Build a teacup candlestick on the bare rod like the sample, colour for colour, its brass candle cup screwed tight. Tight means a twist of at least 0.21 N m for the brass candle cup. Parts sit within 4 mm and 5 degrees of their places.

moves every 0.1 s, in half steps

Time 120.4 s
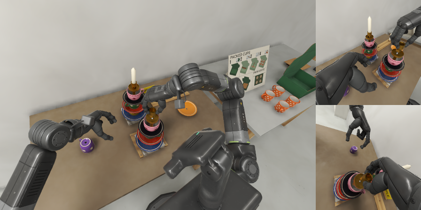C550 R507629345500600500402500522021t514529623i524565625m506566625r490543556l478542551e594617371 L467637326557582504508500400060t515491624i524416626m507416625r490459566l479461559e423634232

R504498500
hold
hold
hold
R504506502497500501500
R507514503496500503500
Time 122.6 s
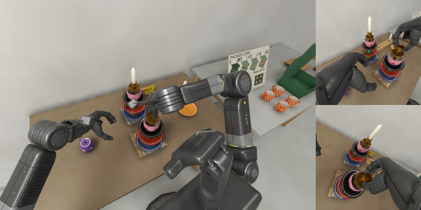C550 R507633345500600500491500600022t514528624i524565625m506566624r490543556l478542551e581594354 L467637326557582504508500400060t515491624i524416626m507416625r490459566l479461559e423634232

R506500501500604500500m500496499e439458432
R504500500500604500500e441460424
R505500498501604498500e442454406
R505498498501600498500t500508498i499497499m500498499e444458398
R505498498500584500500t500503500i500499500m500499500e450472410
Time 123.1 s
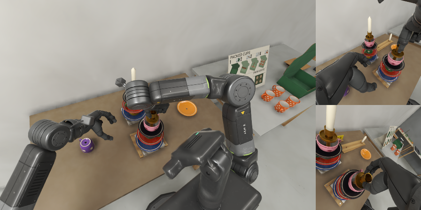C550 R507633345500600500572500570022t514528624i524565625m506565624r490543556l478542551e567583333 L467637326557582504508500400060t515491624i524416626m507416625r490459566l479461559e423634232

R505498498499558502500t500499500i500501500m500501500e463486434
R505498498500514500500t500499500i500501500m500501500e486496478
R504500500500472500500t500499500i500502500m500502500e513506524
R504500500498432499500t500498500i500503500m500503500
R502500501497408501500e556504551
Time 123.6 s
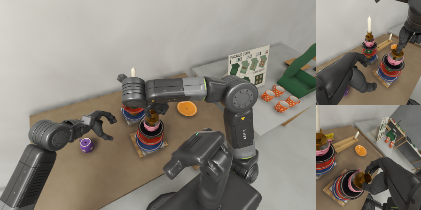C550 R508634345500600500573500568028t514524625i524568625m506568624r490543556l478542551e568581330 L467638326557582504508500400060t515491624i524416626m507416625r490459566l479461559e423635232

R503498499499396502500t500498499e565512564
R504498497499394502500
R503498499502396501500t501499500i500501500m500501500r500498503l500499504
R501498498502394501500i500502500m500502500r500497504l500499503e566544580
R501498498500394500500m500502501r500498506l501498506
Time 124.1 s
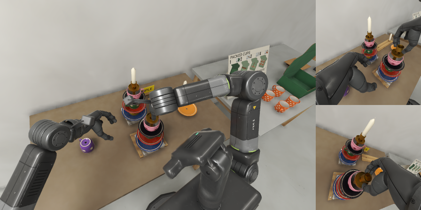C550 R507633345500600500491500600032t514522624i524570625m506570624r490541558l478541553e585586346 L467637326557582505508500400060t515491624i524416626m507416625r490459566l479461559e423635232

R503498499499394502500r500499503l500500503e556580593
R504498500499394502500r500500502l500500503
R504500500500396500500r500500502l500500502
R504498500500394500500
R503498499500394500500r500500502e531572546
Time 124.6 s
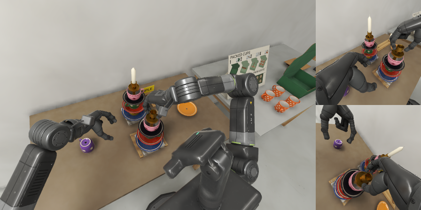C550 R508633345501600500415500553034t515522624i524571625m506571625r490540563l478540558e598605365 L467637326557582504508500400060t515491624i524416626m507416625r490459566l479461559e423635232

R502498501499396502500r500500502l501500501
R502498501499398502500t500503500i500498500m500497500r500500503l501499502
R502498501500420500500t500505500i500496500m500495500r500500502
R500496500500450500500m500495500e461558526
R501496498500488500500t500504500i500496500m500495500e470540517
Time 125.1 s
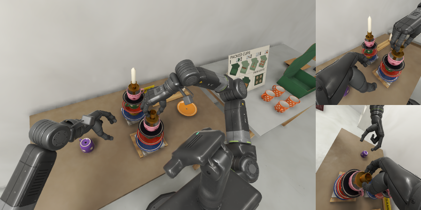C550 R507633346500600500401500483026t515526624i524568625m506567625r490540566l479539560e597620372 L467637326557582504508500400060t515491624i524416626m507416625r490459566l479461559e423635232

R500500500500522500500t500504500i500496500m500499500 Le501494498
R503498499502560501500t500501500i499501501
R504498497500588500500t501505499i499500500m500498499r500500499l500500499
R504498497500602500500t502510497i499497499m500495498r500500497l500500497
R500498500500606500500t502511497i499495498m500494498l501500497
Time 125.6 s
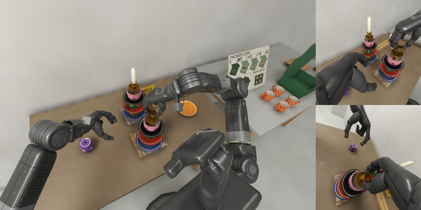C550 R508633346500600500406500534023t515528624i524567625m506566625r490540565l479539559e597614370 L467637326557582504508500400060t515491624i524416626m507416625r490459566l479461559e424634231

R500498500500606500500m500494498r500500497
R500498500500608500500t501510498i499494499m500494498r500500497l501501497
R502498501500608500500i500495499
R502498501501608498500r500500497e435434441
R503498499501606498500t502512497r500500497l500500498e440432430
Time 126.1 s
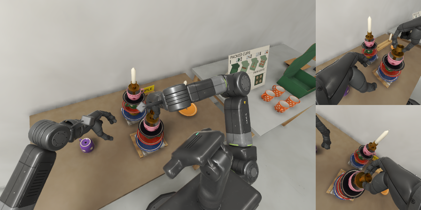C550 R507633346500600499470501595022t514527624i524565625m506564625r490540561l479540555e584598358 L467637326557582504508500400060t515491624i524416626m507416625r490459566l479461559e424634232

R503496499500606500500
R502498501500606500500r500501497l500500498e435458432
R502498501500606500500e442452417
R503496499503606499500e444448398
R503496499502602501500t502509498i499497499m500496499l500501499e446458395
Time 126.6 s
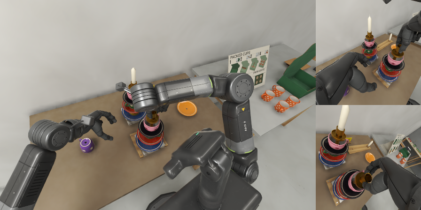C550 R507633345500600500558500581022t514528624i524565625m506565625r490541557l479540552e570585338 L467637326557582504508500400060t515491624i524416626m507416625r490459566l479461559e424633232

R502496501500586500500t501503500i500499500m500499500l500501500e450472408
R504496502499560502500t500499500i500501500m500501500r500500501l500500501e462484431
R504498502500514500500t500498500i500501500l500499501e488494479
R504500500500470500500t500498500i500502500m500501500e515504525
R504498500500432500500t500498500i500503500m500502500e541504548
